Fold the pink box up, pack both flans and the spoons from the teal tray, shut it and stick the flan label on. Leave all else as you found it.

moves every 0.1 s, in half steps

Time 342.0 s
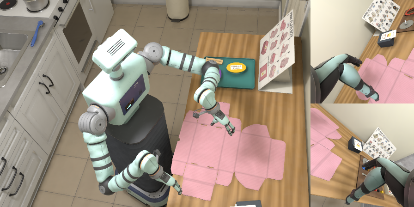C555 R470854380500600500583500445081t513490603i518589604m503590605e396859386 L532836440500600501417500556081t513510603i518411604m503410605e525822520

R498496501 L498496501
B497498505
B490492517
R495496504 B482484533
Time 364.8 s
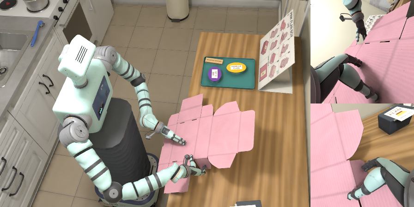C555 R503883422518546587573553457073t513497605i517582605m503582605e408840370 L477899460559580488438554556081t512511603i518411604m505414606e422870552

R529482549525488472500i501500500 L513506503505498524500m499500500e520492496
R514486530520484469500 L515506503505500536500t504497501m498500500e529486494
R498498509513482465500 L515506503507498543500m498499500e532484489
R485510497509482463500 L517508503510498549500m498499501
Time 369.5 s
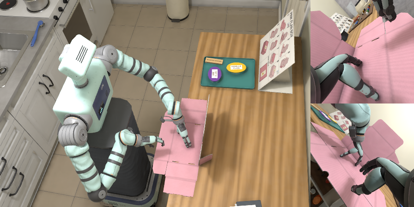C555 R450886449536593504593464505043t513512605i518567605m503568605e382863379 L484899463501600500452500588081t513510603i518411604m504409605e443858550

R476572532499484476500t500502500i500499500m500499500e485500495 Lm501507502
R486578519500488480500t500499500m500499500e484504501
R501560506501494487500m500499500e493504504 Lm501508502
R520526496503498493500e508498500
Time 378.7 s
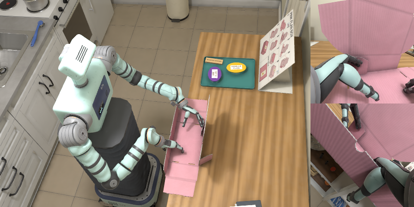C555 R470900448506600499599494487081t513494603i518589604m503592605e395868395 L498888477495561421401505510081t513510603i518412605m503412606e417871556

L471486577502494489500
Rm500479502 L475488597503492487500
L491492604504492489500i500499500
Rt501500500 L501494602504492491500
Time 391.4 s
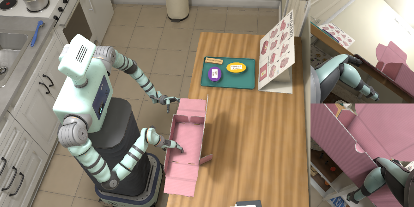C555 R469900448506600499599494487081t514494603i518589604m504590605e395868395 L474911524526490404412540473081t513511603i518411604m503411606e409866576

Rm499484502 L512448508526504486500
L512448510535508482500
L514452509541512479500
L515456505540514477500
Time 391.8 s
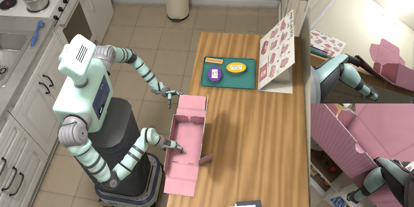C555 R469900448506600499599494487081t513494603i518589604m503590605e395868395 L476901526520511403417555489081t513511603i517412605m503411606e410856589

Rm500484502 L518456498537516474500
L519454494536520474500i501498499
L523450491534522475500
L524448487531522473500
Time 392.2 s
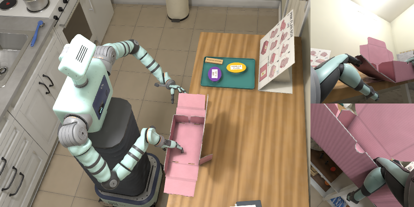C555 R470900448506600499599494487081t514494603i518589604m503590605e395868395 L479894526513532406428568514081t513511603i517413605m503411606e416845597

L524442477533524473500
L523438465533526473500i501495498
L525442452527524472500i501494498
L525454442518522468500i501493498
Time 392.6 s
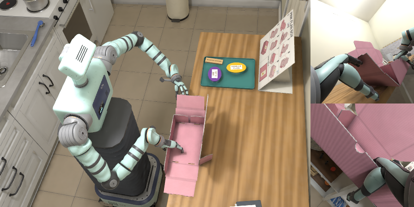C555 R470900448506600499599494487081t514494603i518589604m503590605e395868395 L485881519505554416451575545081t513511603i518413605m503411606e425834599

L522466430509522463500i500493498
Rt499500500 L522478418503522465500
L521492414497524468500
L517502415490524473500
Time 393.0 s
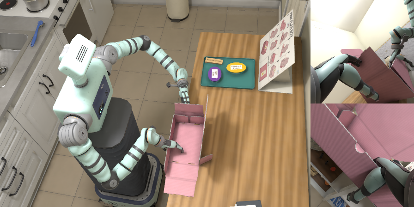C555 R470900448506600499599494487081t513494603i518589604m503589605e395868395 L490876503505555417482583553081t513511603i518407603m503411606e436837590

L513512424490520480500i500500501
L507522435495516485500t500499500i500502501
Rt501500500 L502522449510514490500i500504502
Rm500485503 L500518459527516494500
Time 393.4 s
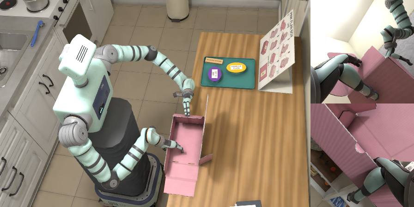C555 R470900448506600499599494487081t513494603i518589604m503589605e395868395 L492880489500552415500585552081t513510603i518409604m503411605e444843576

L501510475524512497500i500502501m501501500
L502504489512504500500
hold
L500498498i500501501
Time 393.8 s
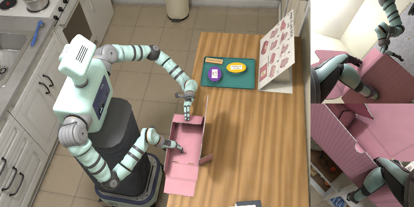C555 R470900448506600499599494487081t513494603i518589604m504590605e395868395 L492882486496561421504579561081t513510603i518411604m504411605e448840574

hold
hold
Li499502501
hold
hold
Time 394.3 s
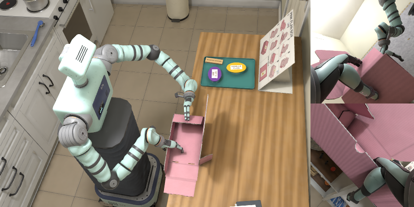C555 R470900448506600499599494487081t513494603i518589604m504590605e395868395 L492882486496561421504579561081t513510603i518411604m504411605e448840574

hold
hold
Rm500485502
Lm500501500
hold
hold
Rm499486503
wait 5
Rm500486502 Li500502500
hold
hold
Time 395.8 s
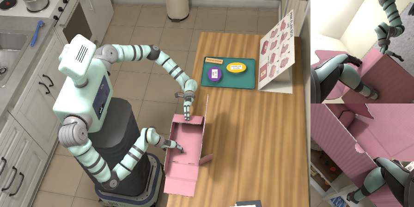C555 R470900448506600499599494487081t513494603i518589604m503590605e395868395 L492882486496561421504579561081t513510603i518412604m503411605e448840574

Li501502501
hold
hold
Li500502500
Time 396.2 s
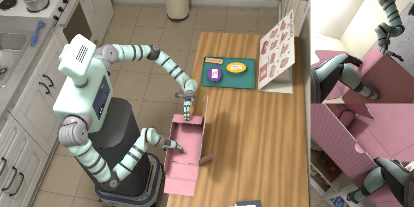C555 R470900448506600499599494487081t513494603i518589604m504590605e395868395 L492882486496561421504579561081t513510603i518412605m503411605e448840574

hold
Lm500501501
hold
Li500503501
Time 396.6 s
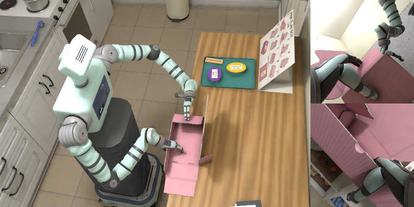C555 R470900448506600499599494487081t513494603i518589604m504590605e395868395 L492882486496561421504579561081t513510603i518412604m503411606e448840574

Li500504501
Li499506502
Rm499486503 Li499507502
Li499507502
Li500507501m500500499
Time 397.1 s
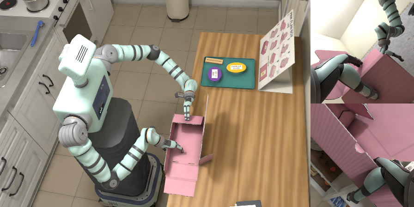C555 R469900448506600499599494487081t513494603i518589604m503590605e395868395 L492882486496561421504579561081t513510603i517415605m503412606e448840574

Li500507501m500499499
Li500507501
Li500507502
Li500508502
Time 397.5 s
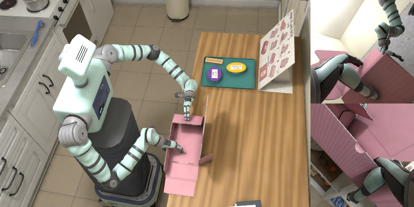C555 R469900448506600499599494487081t513494603i518589604m503590605e395868395 L491882486496561421504579561081t513510603i517418606m503411605e448840574

hold
Li500506501
hold
Rt501499500 Li500504500
Li500503500
hold
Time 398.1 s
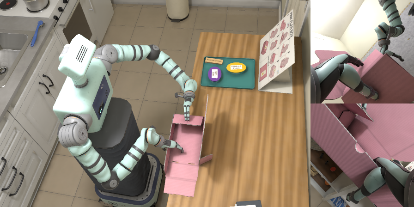C555 R469900448506600499599494487081t514494603i518589604m503590605e395868395 L491882486496561421504579561081t513510603i517421606m503411605e448840574

hold
hold
Li500504501
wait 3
Rm500486502 Li500503500
Rt500501500 L502500498504502499500t500499501i500504501m500502501
L503502493510508500500m500502501
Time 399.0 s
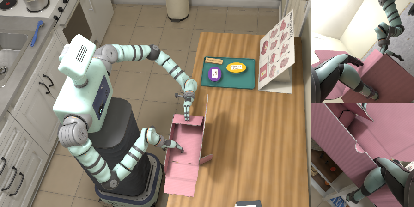C555 R469900448506600499599494487081t514493603i518589604m503590605e395868395 L492882486496562422504578562081t513510603i518420606m503411605e448839574

L504502491516514499500t500497501i500506501m500503500
Rt499500500 L504504489520514498500i500505501
L504504489522510497500t500497501i500498500m500502500
L502504491522508497500t499494501
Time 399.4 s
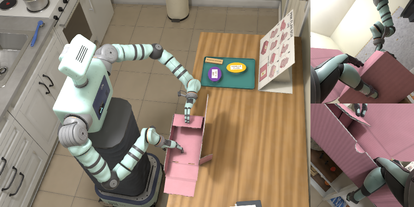C555 R470900448506600499599494487081t514494603i518589604m503590605e395868395 L492883485490572431511569571076t513507604i518422607m503415605e453834571

Rm500486503 L500504492520506498500t499491502i500498499
L500506492522502497500i500501500
L500506492522500496500t500495501i500502500
L500504492522500496500i500502500m500501500
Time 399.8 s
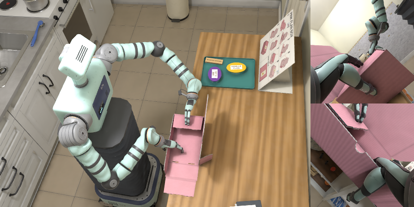C555 R469900448506600499599494487081t513494603i518589604m503590605e395868395 L492885484490582444514557581072t513502605i517420607m503415606e456829570

L500506492524500495500
L498508490524500497500i500502500
L498510492524500497500t499498500i500502500
L501512494522500496500
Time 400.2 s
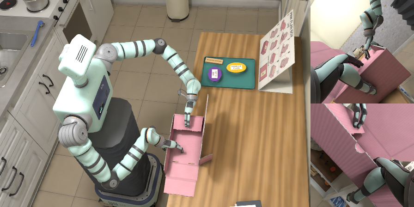C555 R469900448506600499599494487081t513494603i518589604m504590605e395868395 L492887484493591459516542590069t513501606i517421606m503416606e459822569

L501514496522502496500t500498500m500501500
L500516498524500497500i500502500
L500516500524500497500t500497500i500501500
L500514502522500496500t500497500m500501500
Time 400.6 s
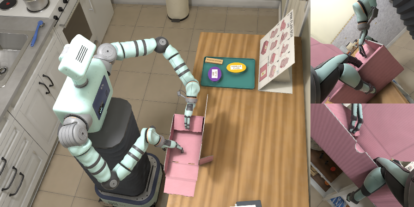C555 R469900448506600499599494487081t513494603i518589604m504590605e395868395 L492891484495597474517526595066t513498606i517422606m503417606e463817565

L500514502523500495500t500497500m500501500
L500514502524500497500i500502500m500502500
L502512502524500497500t500498500
Rm499486503 L503510504523500495500e515464466
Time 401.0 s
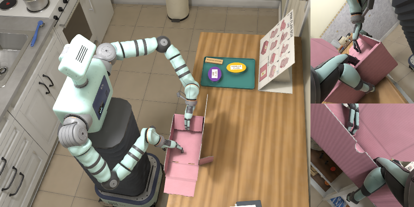C555 R469900448506600499599494487081t513494603i518589604m504590605e395868395 L492894486498600491517509598063t513495606i517422606m504418606e466811559

L501508506520500496500i500503500m500501500e512468471
L501504506512500498500t500499500m500501500e507482482
L501502506t500499500m500502500
Rm499486502 L501504506t500498500
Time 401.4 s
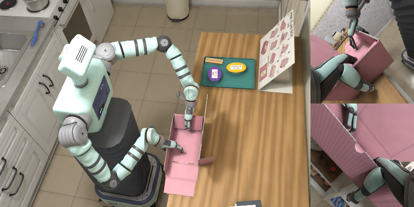C555 R469900448506600499599494487081t513494603i518589604m504590605e395867395 L493896487501600500517500598061t513494606i517423606m504420606e467806556

L502504508i500503501
Rt501500500 L503504505i500503500
L501504504m500501499
L500500502i500503500m500501500
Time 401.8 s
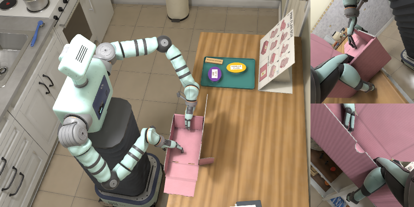C555 R470900448506600499599494487081t514493603i518589604m503590605e395867395 L493897489501600500517500598058t513493606i517424606m504421605e467807556

Lt500498499i500503500m500501500
Lm500501500
Lt500498499i500504500m500502500
Lt500497500i500506500m500504500
Lt500496500i500507500m500504500
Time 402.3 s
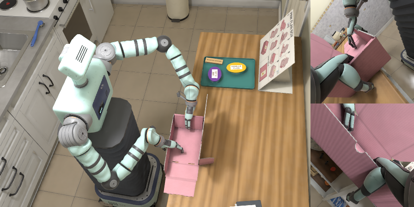C555 R470900448506600499599494488081t514493603i518589604m503590605e395867395 L493897489501600500517500598053t513490605i518425605m504423605e467807556

Rt499500500 Lt500496500i500507500m500504500
L500498500t500496500i500507500m500504500
Lt500496500i500507500m500504500
Lt500496499i500507499m500504499
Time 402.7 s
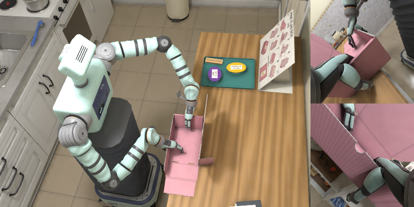C555 R470900448506600499599494488081t513493603i518589604m503589605e395867395 L493897489501600500517500598044t513486605i518429606m504428605e467807556

Lt500495499i500508499m500504499
Rm499487503 Lt500494499i500509500m500505500
Lt500493499i500509500m500505500
Lt500493499i500509499m500505500
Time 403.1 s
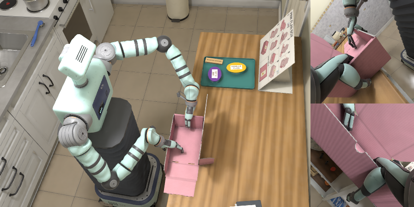C555 R470900448506600499599494488081t513493602i518589604m503590605e395867395 L493897489501600500517500598033t513479604i518434606m504433605e467807556

Lt500492498i500511498m500505499
Lt500493498i500512498m500506499
Lt500493498i499512498m500506499
Lt500492498i499512498
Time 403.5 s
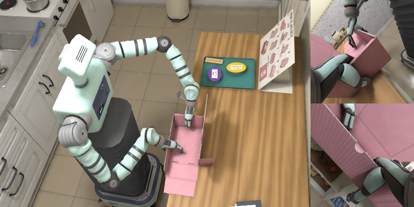C555 R469900448506600499599494488081t513493602i518589604m503590605e395867395 L493897489501600500517500598025t513475603i518437605m504436605e467807556

Rt500501500 Lt501491498i499513498m500506500
Lt501489497m500506499
Lt501488497i500514497
Lt501487496
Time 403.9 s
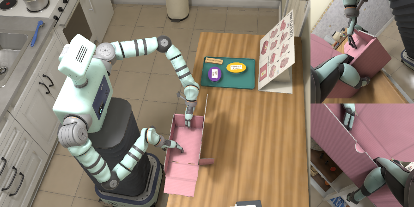C555 R469900448506600499599494488081t513494602i518589604m503590605e395867395 L493897489501600500517500598024t513474603i518438606m504437605e467807556

Li500515496m500506498
Lt501486495m500507498
Lt502485495i499516496
Lt502482493i499518495m500509498
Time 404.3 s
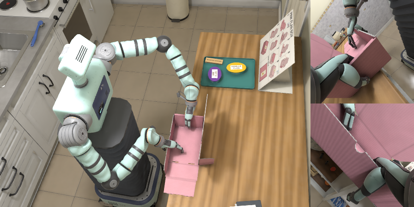C555 R469900448506600499599494488081t513494602i518589604m503590605e395867395 L493897489501600500517500598022t513474603i518439605m503438605e467807556

hold
Lt502480492i499518495m500508498
Rt501500500 Lt502479492i499517495m500507498
Lt502478491i499517495m500507498
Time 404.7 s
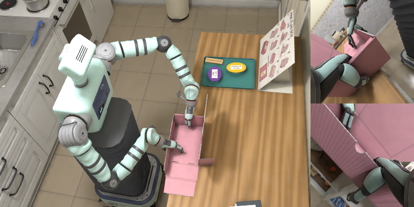C555 R469900448506600499599494488081t513494602i518589604m503590605e395867395 L493897489501600500517500598014t513471602i517445604m503444604e467807557

Rm500487502 Lt503477490
Lt503477489i500516494m500506498
Lt503476488i500515494m500505499
Lt503476488i500515494m500504499
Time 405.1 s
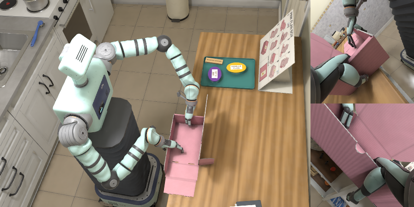C555 R470900448506600499599494487081t514494602i518589604m503589605e395867395 L494897490501600500517500599004t513467602i517451603m503449602e467807557

Lt503475488m501505499
Lt504473486i500515494m501506498
Lt504472485i500516493
Rm501487503
Rt499500500
Lt504472484m500506497
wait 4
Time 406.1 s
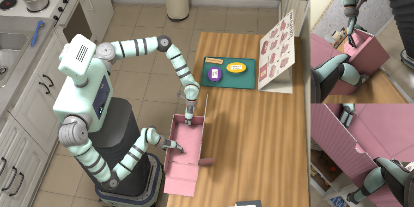C555 R470900448506600499599494487081t513494602i518589604m503590605e395867395 L494897490501600500517500599004t514467602i519452604m504451603e467807557

L496506493
L496514493
Rm501487503 L496520493
L496526493t502479490i498511495m500505498
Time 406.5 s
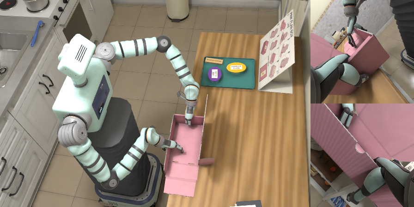C555 R469900448506600499599494487081t513494602i518589604m503591605e395867395 L494898490501600500517500599003t514467602i519452604m504451602e467808557

L496526493t501492498i499504499m500501500
Lt501500500i500499500m500499500
Rt501500500m501485502 Lt501500500i501498501m500498501
Lt500500499i501497500m500497500
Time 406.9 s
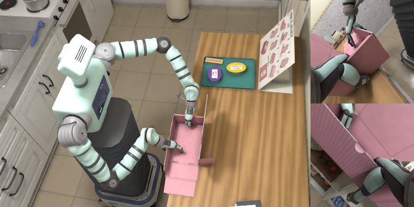C555 R469900447506600499599494487081t514494602i518589604m504591605e395867395 L494899489501600500517500599008t514472603i518451604m504450603e467809556

Lt500500499i501496500m500496500
Lt500505500i501493501m500493501
Rm500485502 Lt500513500i500487501m500487502
Lt499517500i499487501m500487502
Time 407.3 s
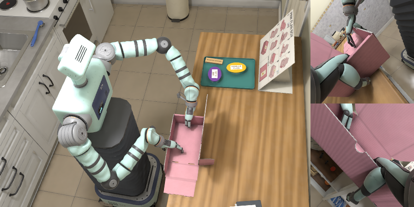C555 R469900447506600499599494487081t514493602i518589604m504591605e395867395 L493899489501600499517500599025t513480603i519443604m504440604e467810556

Lt499512501i499488501m499492502
Lt499505501i499490501
Rm500484503 Li499491501m499498501
Rt499500500 Li499492501
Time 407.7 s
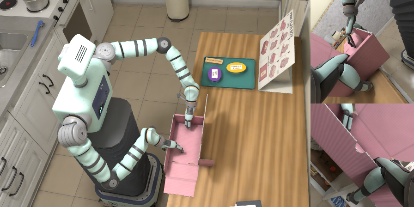C555 R469900447506600499599494487081t514493602i518589604m504590605e395867395 L493899489501600499517501598040t512488604i518436605m504436605e467810556

Li499492500
Lm500497500
hold
Li500496501m500497501
hold
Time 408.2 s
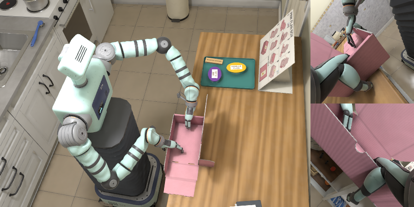C555 R469900447506600499599494487081t513493602i518589604m504590605e395867395 L493899489501600499517501598042t512488604i517431605m503434605e467810556

Li500498501m500498501
Rm500483502
Li501499500
hold
Li501500500
hold
Li501501500
Rt500501500
Lm499498501
Li501502500
hold
Li501503500
Rm500483503
Lm500497501
Li500503500
Rt501500500
Li500504500
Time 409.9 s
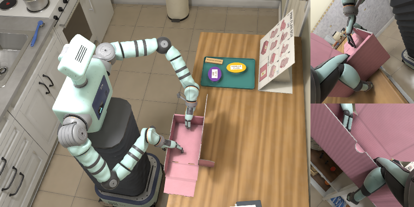C555 R469900447506600499599494487081t514494602i518589604m504590605e395867395 L493899489501600499517501599042t512488604i518432605m503434605e467810556

hold
Rm499482502
Li500505501m499496502
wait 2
Li500505500m500496501
hold
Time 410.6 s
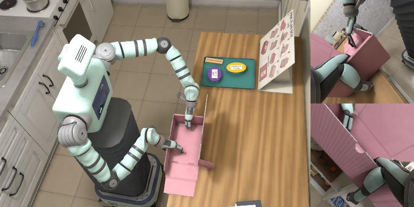C555 R469900448506600499599494487081t514494602i518589604m503590605e395867395 L493899489500600498517502599041t512488604i518433606m503435606e467810557

Rt499500500 Li500505499m500495501
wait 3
Rm500482502 Li500506499
Lm500494501
hold
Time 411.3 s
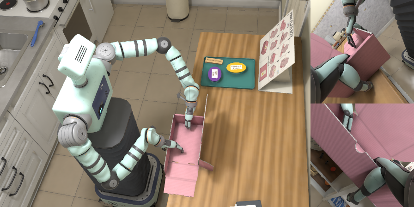C555 R469900447506600499599494487081t513494602i518589604m504590605e395867395 L493899489501600499517501599040t512488604i518435605m503434605e467810556

hold
Li500504500
hold
hold
Li500503500m501494502
hold
Li500503501
hold
Lm500494502
Rt501500500 Li499502500
hold
hold
Li500501500
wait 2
Lm500495501
hold
Rt499500500 Li499500500
hold
Lm499496502
L500510502t500499500i500501500m500498501
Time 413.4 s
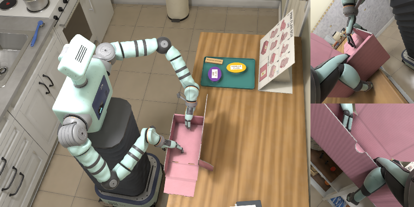C555 R469900447506600499599494487081t513493602i518589604m504590605e395867395 L493899489501600499517501598041t512488604i517435605m503433605e467810556

L500474502i500499500m500499501
L500432500t500501500i500498500m500498501
L502400498m500500499
R493508497 L500396492t500503500i500497500m500499499
